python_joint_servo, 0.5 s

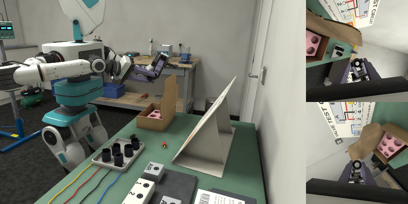R joints 92 66 -87 118 -82 23 122, 539 -93 258, 56 77 -32, -63 14 -76, 34. L joints 58 27 -41 91 -75 53 74, 549 -51 258, 18 -97 -19, 45 -9 89, 52. Torso joints 334. Base. Camera 913 -985 479, -35 87 -33, 93 37 0
right.servo_j([1.613, 1.146, -1.513, 2.055, -1.436, 0.398, 2.126])
right.gripper.move(0.034)
left.servo_j([1.009, 0.469, -0.724, 1.590, -1.311, 0.925, 1.299])
left.gripper.move(0.052)
torso.move(0.334)
base.move(0.000, 0.000, 0.000)

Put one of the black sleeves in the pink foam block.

right.gripper.move(0.024)
left.servo_j([1.011, 0.462, -0.733, 1.594, -1.322, 0.914, 1.309])
left.gripper.move(0.024)
